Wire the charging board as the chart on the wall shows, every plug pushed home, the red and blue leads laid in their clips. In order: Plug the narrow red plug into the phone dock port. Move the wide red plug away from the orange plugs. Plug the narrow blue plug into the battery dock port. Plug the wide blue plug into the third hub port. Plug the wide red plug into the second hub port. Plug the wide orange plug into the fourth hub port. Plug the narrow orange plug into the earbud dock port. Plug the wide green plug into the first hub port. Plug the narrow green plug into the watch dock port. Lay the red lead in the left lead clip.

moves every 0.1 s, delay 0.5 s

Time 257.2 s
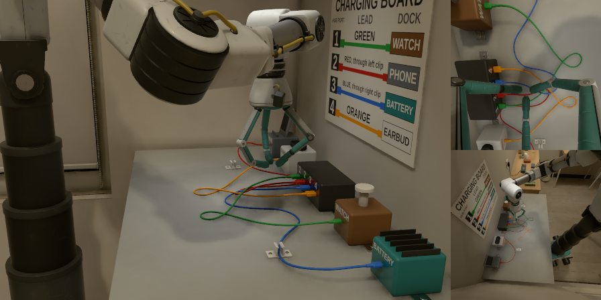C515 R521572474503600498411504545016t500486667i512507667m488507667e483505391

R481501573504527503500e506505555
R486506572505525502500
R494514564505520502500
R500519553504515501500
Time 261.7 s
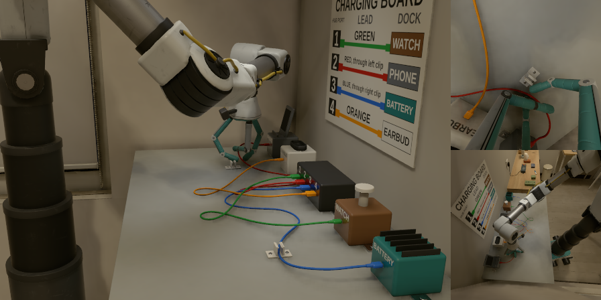C515 R509590536496599510466490594042t500553654i513507667m488508667e485520443

Ri484491489m516490489
Ri484491488m516491488
Ri483494487m517494487
Ri483496487m517495487
Ri481499487m518496487
Rm518497487
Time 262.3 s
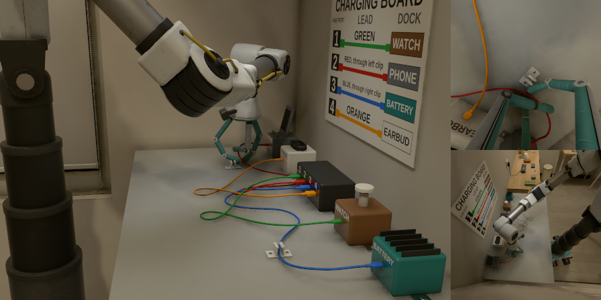C515 R508590536496599510466490594031t500553654i506503669m494503669e485520443

Rm518497487
hold
hold
R498497501i482500491
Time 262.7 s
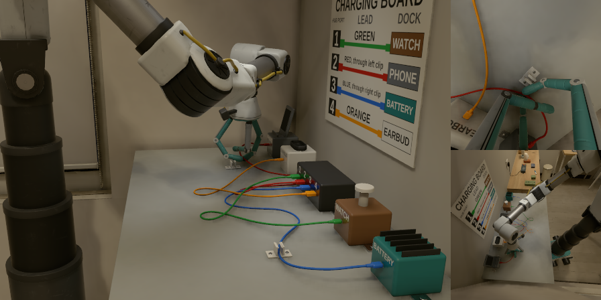C515 R508590536496599510466490594031t500553654i504496661m495496661e485520443

R498495503500501500500
R496492505500504500500
R494489507500507500500
R490490507500511500500
R486491507500515500500
R484495505500518500500
R484497504500520499500
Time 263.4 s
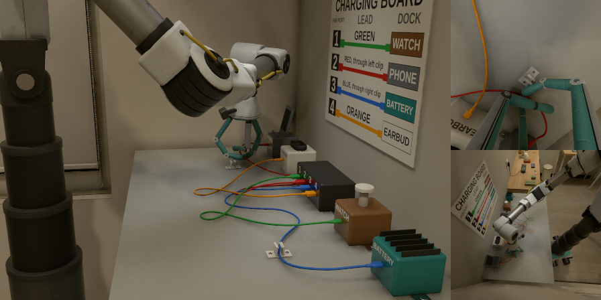C515 R508590536496599510467489594031t500553654i504495660m495495660e485520444

R486499502500516500500m518497487
R489499501500512500500
hold
hold
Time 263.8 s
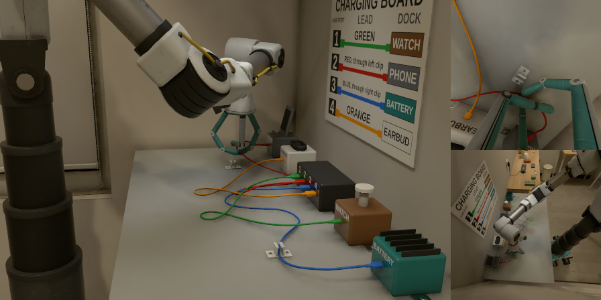C515 R505587539498599510480489597031t500553654i504495660m495495660e484521445

hold
hold
hold
hold
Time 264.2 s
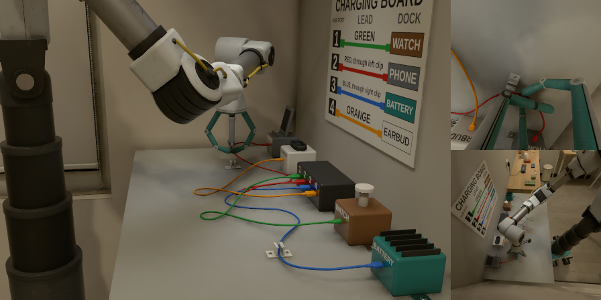C515 R501586539500599511498489599031t500553654i504495659m495496660e480523445

R498500500
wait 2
R498499502500501499500
R498499505500502499500
R496499510500504500500
R494500514499506500500
R493500517499508500500
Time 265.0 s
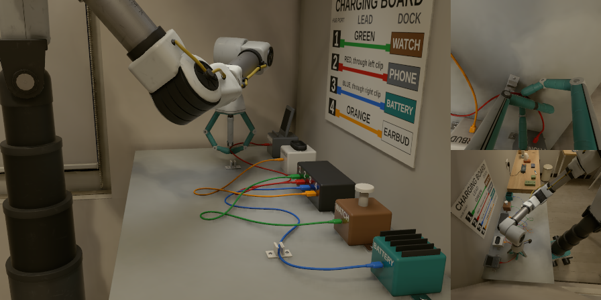C515 R501587539500599511499489599031t500553654i504495659m495496660e480524445

R493501516499509499500
R497500507500508500500
R502500494500507500500
R505500485500505500500
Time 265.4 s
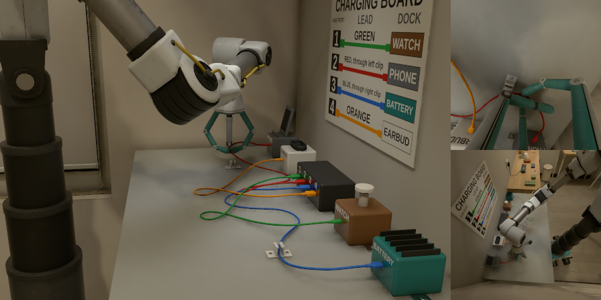C515 R500587541500599511502489599031t500553654i504495659m495496660e480524446

R505500483500504500500
R504499486500503500500
R503499491500503500500
R501499495
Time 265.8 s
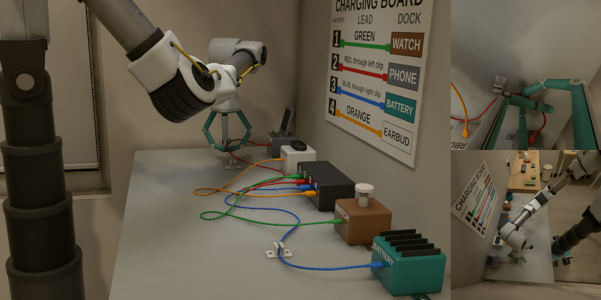C515 R499587545501600510512490599031t500553654i504495659m495496660e478525451

hold
hold
hold
R498500500
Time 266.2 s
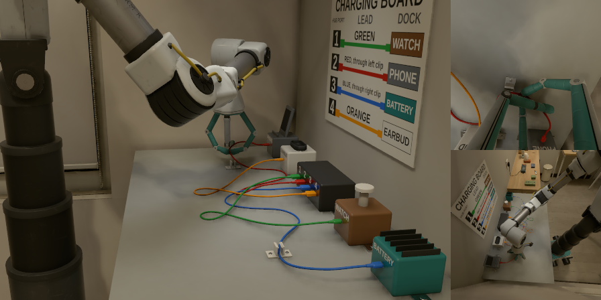C515 R501587540502599510516490598031t500553654i504495659m495496660e478525447

R498501500
R497504500
R497505500
R497506500
R498504500
hold
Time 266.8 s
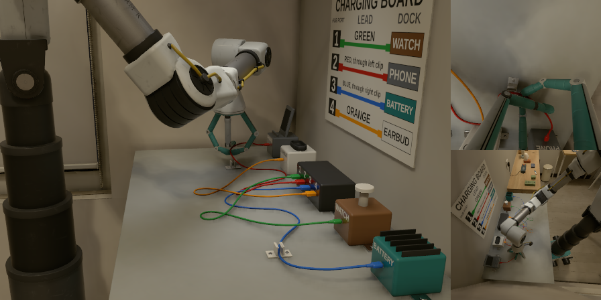C515 R501587539502600510518490598031t500553654i504495659m495496660e478526446

hold
hold
R499500500501499499500m505500498
R500501500
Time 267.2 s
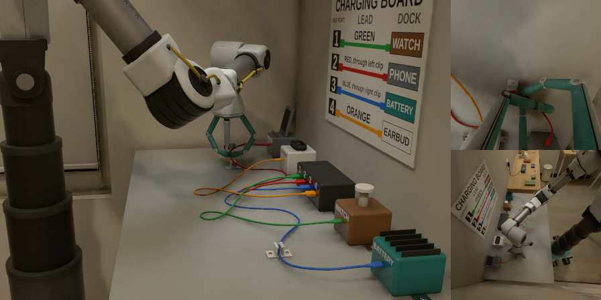C515 R501589539502600510518490598031t500553654i504495659m495496660e477526445

R500502500m505500498
R501502501m505500498
R501502501m505500498
R502502501m505500498
R502502501m505500498
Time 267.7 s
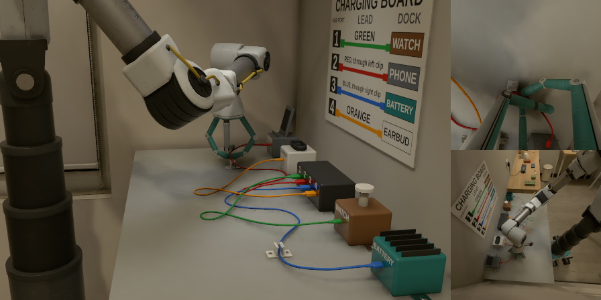C515 R501590539502599510518490598031t500553654i503495659m494496660e477526445

R501502501m505500498
R500503500
R500504500m505500498
R500504500m505500498
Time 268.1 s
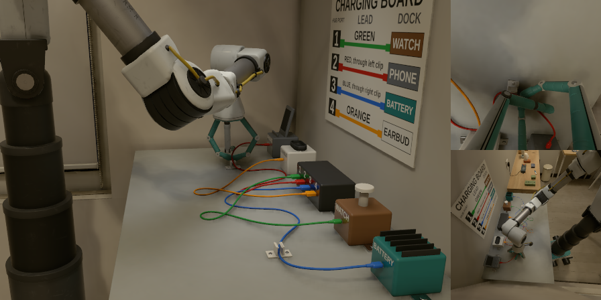C515 R501591539502599511517489598033t500553654i498496659m488497660e477526445

R500504500m505500498
hold
Rm505500498
Rm505500498
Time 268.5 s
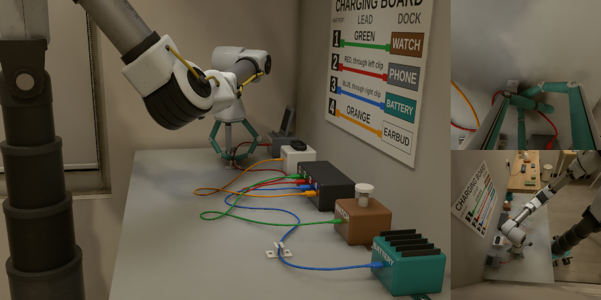C515 R502592539503599511517489598035t500553654i497496658m487497659e477526445

hold
Rm505500498
hold
Rm505500498
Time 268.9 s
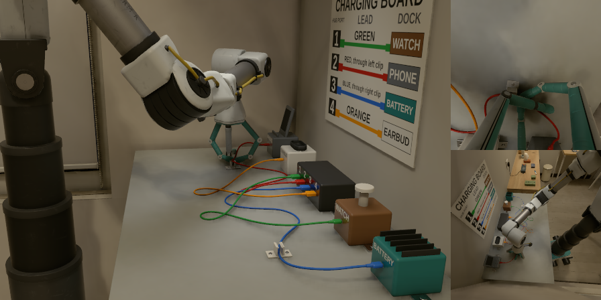C515 R502593539503599510517489598036t500553654i496497657m486497658e476527445

Rm510501496
R499499500501499500500m518501493
R499498500501497500500m518501493
R499496500503494500500m518500493
R499494501505491500500m517499492
R499493501505490500500m517499492
R499494501504491500500m517499491
R498496501503494500500
Rm517499491
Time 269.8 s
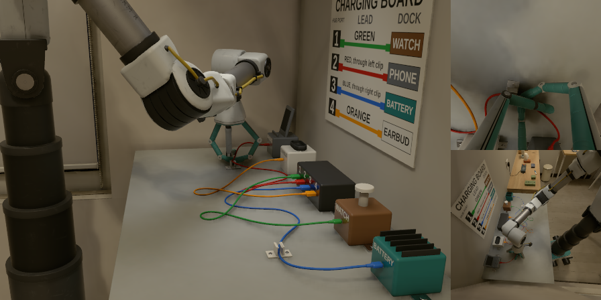C515 R502593539503599511516489598034t500553654i497498656m487498657e476527444

hold
hold
Rm517499491
hold
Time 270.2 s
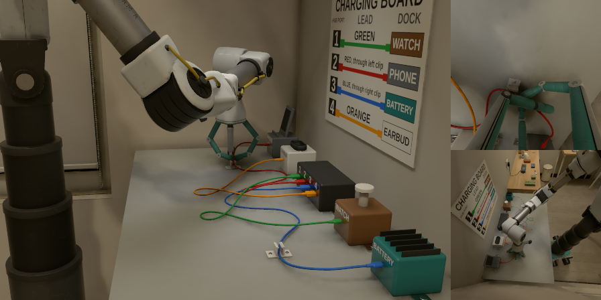C515 R502592539501599516506484599032t500553654i498497657m489498657e477526441

hold
R498499500499498500500
R497499500499497500500
R497500500500496500500
R497501500502496500500
R498503500503497500500
R498503500503497500500
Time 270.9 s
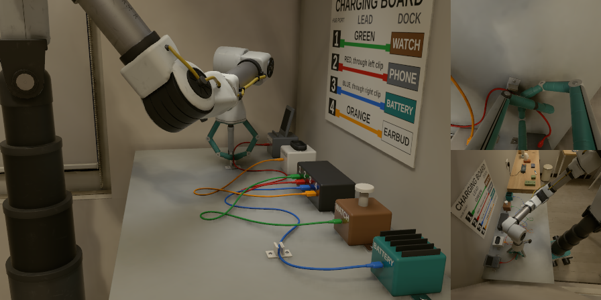C515 R502591540501598518503482598032t500553654i499497657m489497657e477526441

R498504500503498500500
R499503501m517499491
R499503501502500500500
R499502501501500500500
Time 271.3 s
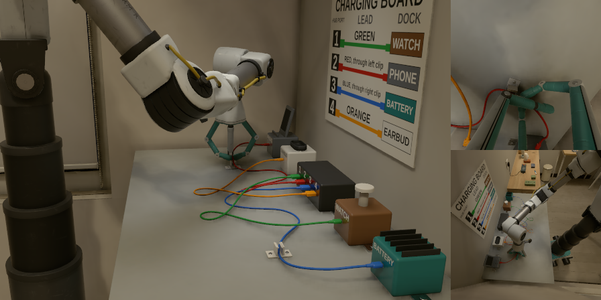C515 R501592540500598518499482598032t500553654i499497657m489497657e477526440

hold
R499500500
hold
hold
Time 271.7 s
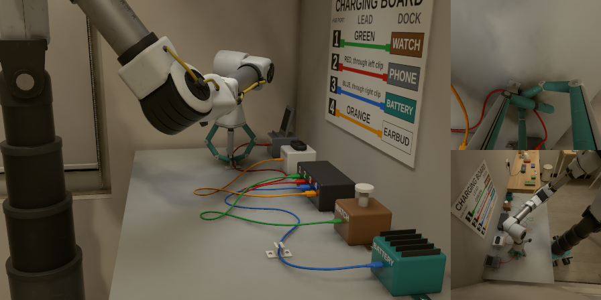C515 R501593540499598521496479598032t500553654i499497657m490497657e476527438

Rm505500498
R499498501
Rm505500498
Rm505500498
Rm505500498
Rm505500498
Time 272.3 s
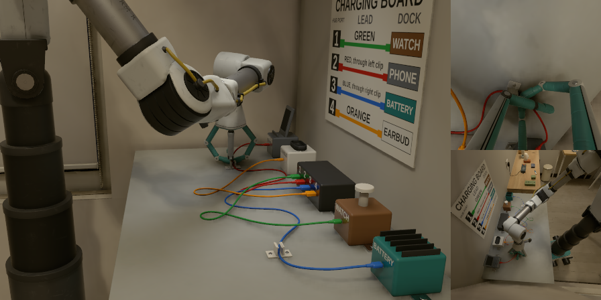C515 R501594540499598522497478597032t500553654i499497657m490497656e476527438

Rm505500498
Ri497501501m503501502
Ri497500501
Ri502502503
R499499500i503502503m501502502
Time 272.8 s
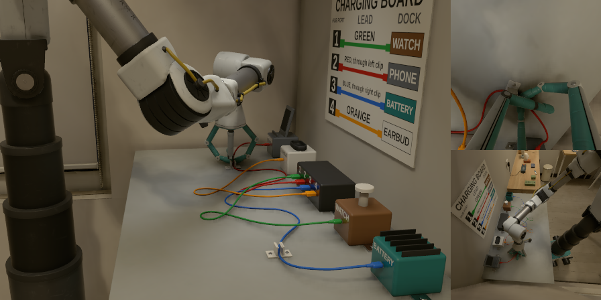C515 R501594540499598522497478597036t500553654i495497657m486497657e476527438

Rm498504503
Ri503502502m498504502
Ri503502502m498504502
Ri503502502m498504502
Ri503502502m498504502
Ri503502502m498504502
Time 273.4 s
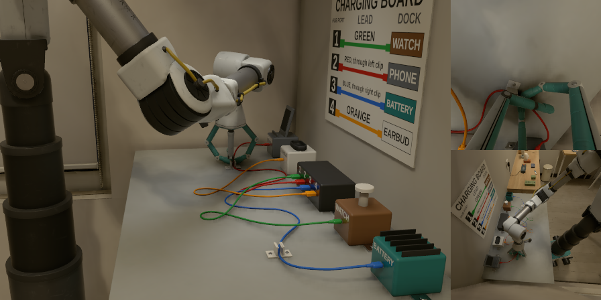C515 R501594540499598522497478597034t500553654i498498661m486499660e476527438

Ri503502502m498504502
Ri503502502m498504502
Ri503502502m498504502
Ri503502502m497503502
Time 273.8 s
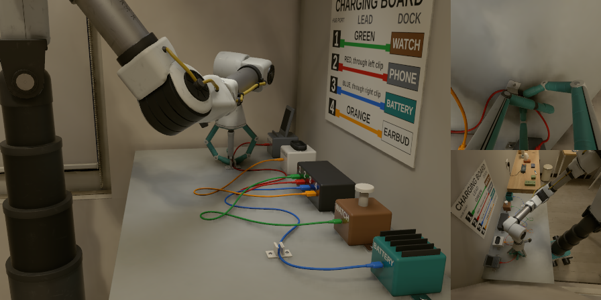C515 R501594540499598522497478597035t500553654i501501663m483504663e476527438

Ri504501502m497503502
R498498500i504501502m497502502
Ri504501502m497502502
R497496500i504501502m497502502
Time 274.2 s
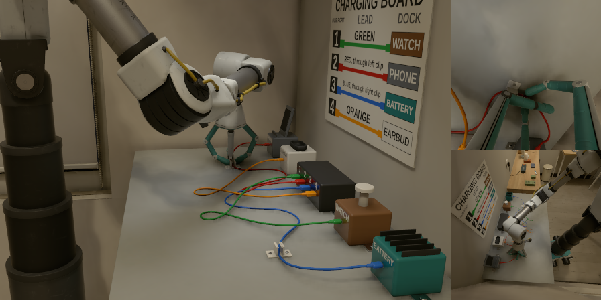C515 R501594540499598522497478597040t500553654i504503665m481509666e476527438

R497495500i503502502m496502502
R497493500i503503502
R498491500i503503502m496502501
R499489501i503502502m496502501
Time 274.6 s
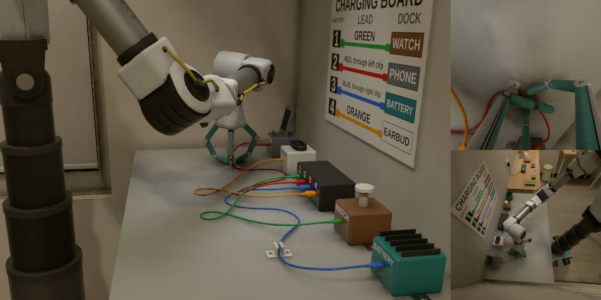C515 R501593540499598522497478597045t500553654i507504667m478513668e476527438

R499488501i504502502m496502501
R499487501i504502502m496502501
R499486500m496502501
R499483500i504502502m496502501
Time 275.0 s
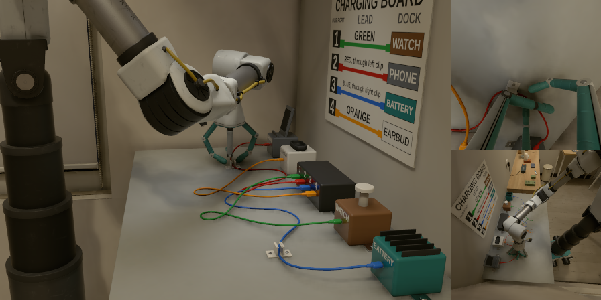C515 R500592540499598522497478597051t500553654i511506669m474515671e476527438

R498479500i504502502m497502501
R498475501i504502502m498502501
R499472501i504502502m498502501
R499475501i504502502
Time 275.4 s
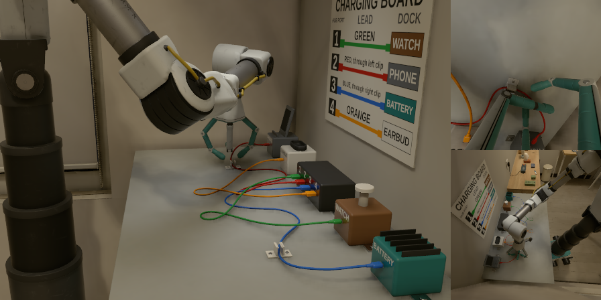C515 R500589540499598522497478597058t500553654i516509671m469517672e477526438

R499480500i504502501m498501501
R499488500i504503501
Ri504503501m499500501
Ri504503501m499500501
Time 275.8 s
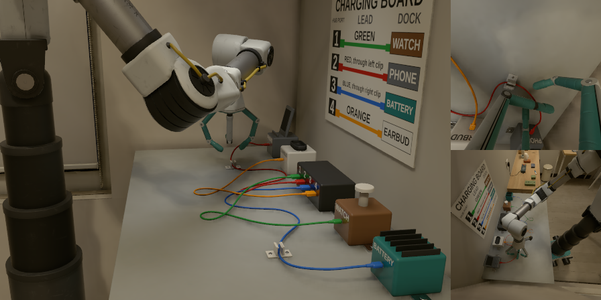C515 R500582540499598522497478597064t500553654i520511674m466520673e479525438

Ri504502501
Ri504502501m499501501
R498498500t500484507i488493491m521488493
R497496495499498500500t500450515i491495491m517491493
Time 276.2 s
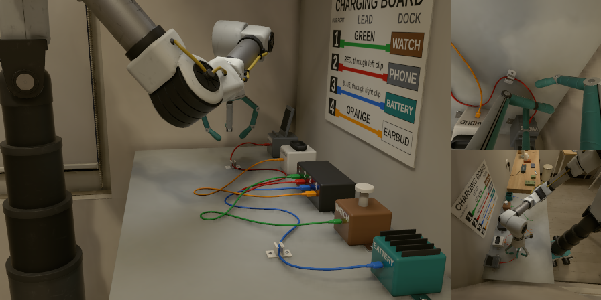C515 R500575540499598522497478597070t500553654i525514676m464521674e481523438

R496493488498495500500t500421511i498499492m508496493
R494487476497490499500t500439515i510506511m492505511
R492482464495486499500t500457526i514508528m486508528
R491478456494483499500t500480527i513508528m487507528
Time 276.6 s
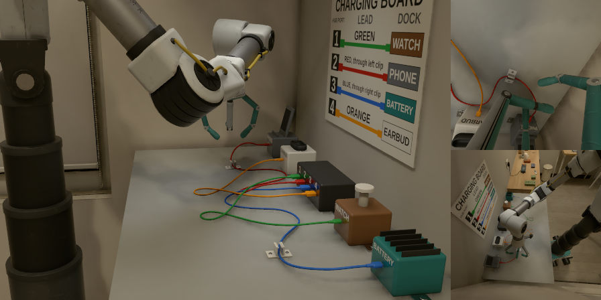C515 R500575540499598522497478597074t500553654i530517677m462521675e481523439

R490476452493482499500t500485517i509505516m491505516
R489476451493481499500t500488507i508505506m492504506
R489475451493481498500
R489475451493481498500e517473464
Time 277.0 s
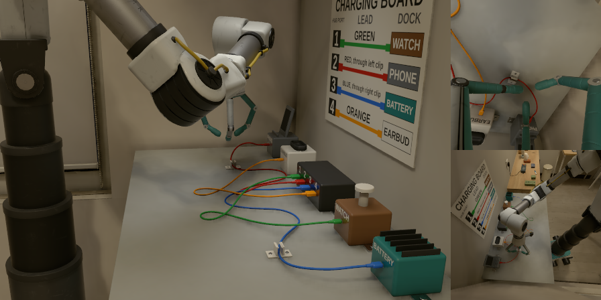C515 R499573536498598520492480598041t500478671i525515671m475515671e482522436

R489475451493481497500t500499500m499501500e522464462
R490476452493481497500e525455461
R490478455493482498500e522454463
R492481464495486498500e514463470
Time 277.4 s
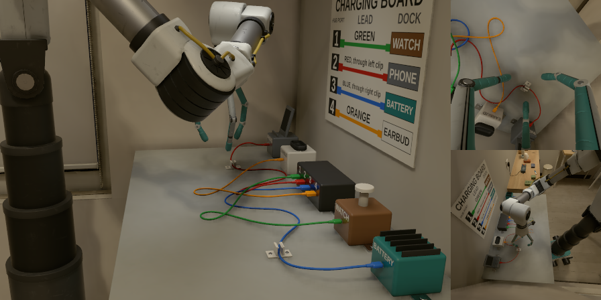C515 R496566520497599513471486595081t500454698i541524699m459524699e486518425

R493487475496490499500e507477479
R495493487
hold
hold
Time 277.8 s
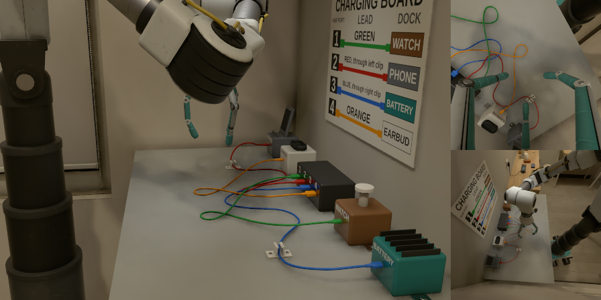C515 R493557502499600505450495587090t500449700i544526700m456526700e492507412

hold
hold
hold
hold
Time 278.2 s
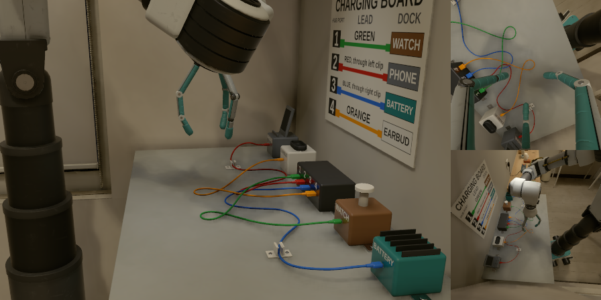C515 R491553491501600500439500579090t500449700i544526700m456526700e496498405

hold
hold
hold
hold
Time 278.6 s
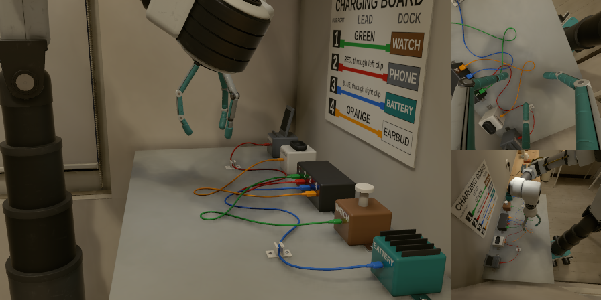C515 R491552491500600500438500579090t500449700i544526700m456526700e496498405

hold
hold
hold
hold
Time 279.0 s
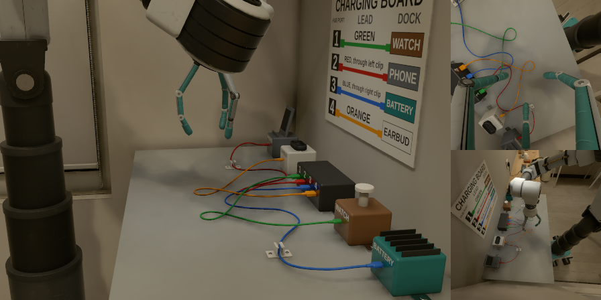C515 R491552491500600500439500579090t500449700i544526700m456526700e496498405

done
